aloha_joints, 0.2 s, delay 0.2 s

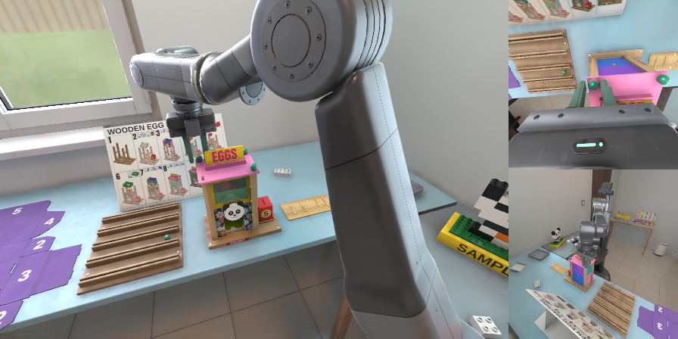R joints -31 36 56 0 89 32, 582 240 1003, -1 0 -100, -1 -100 0, 28. Torso joints 330. Base. Camera 21 242 1303, 81 -22 -54, -29 -96 -3
[-0.544, 0.627, 0.975, 0.000, 1.545, 0.552, 0.25, 0.330, 0.000, 0.000, 0.000]

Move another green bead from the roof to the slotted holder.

[-0.544, 0.628, 0.974, -0.001, 1.546, 0.552, 0.00, 0.330, 0.000, 0.000, 0.000]
